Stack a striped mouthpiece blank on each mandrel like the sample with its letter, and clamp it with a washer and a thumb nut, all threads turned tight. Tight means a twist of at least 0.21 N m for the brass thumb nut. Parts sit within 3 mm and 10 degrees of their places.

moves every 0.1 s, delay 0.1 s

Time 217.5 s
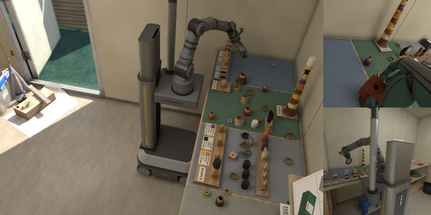C545 R638788669529594516539503408020t515516591i514561591m506537552e552719640

B510529500
B505513500
hold
hold
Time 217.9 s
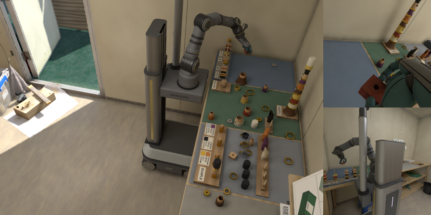C545 R646788681529594515539503408020t515516591i514561591m506537552e560719651

hold
hold
hold
Rt499507498
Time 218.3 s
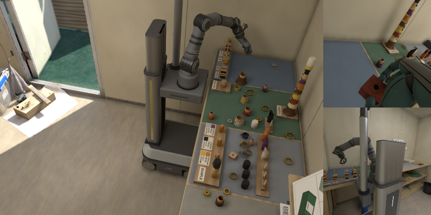C545 R646788680529594516539503408020t515516591i514561591m506537552e560719651

hold
hold
R491496506500504500500
R480494515501509500500
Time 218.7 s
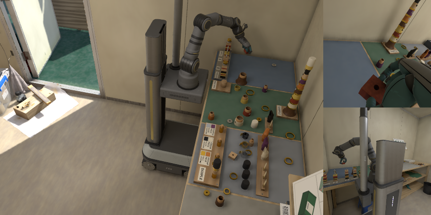C545 R646788680529594516539503408020t513517591i514561591m506537552e560719651

R465495528501516500500
R455498537501522500500
R448502543501525501500
R448506542501526501500
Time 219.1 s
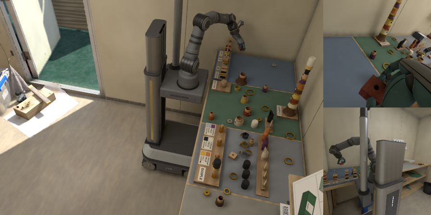C545 R635787689532594511523504403020t513517591i514561591m506537552e559720655

R457510534501521500500
R469512524500515500500
R483508512500508500500
R493504504
